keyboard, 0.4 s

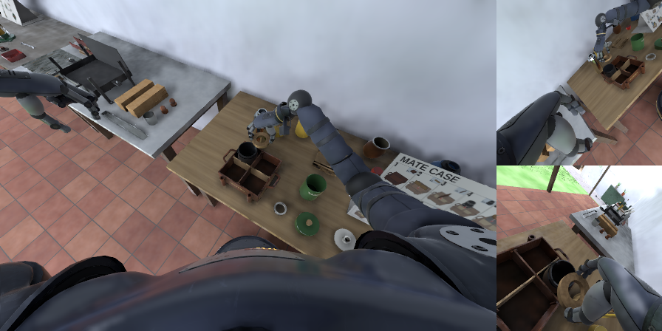R 55 539 442, 1 100 1, -94 1 33, 66, tips 15 6 124, 24 86 125, 6 87 125, -10 43 56, -22 42 51. L -423 302 305, 0 100 0, -71 0 -71, 53, tips 15 -13 125, 24 -80 126, 7 -81 126, -10 -40 66, -22 -39 59. Base. Head -5 60. Camera 704, 0 87 50, 100 0 0

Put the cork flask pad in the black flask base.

R> a52 f32 s8 x15
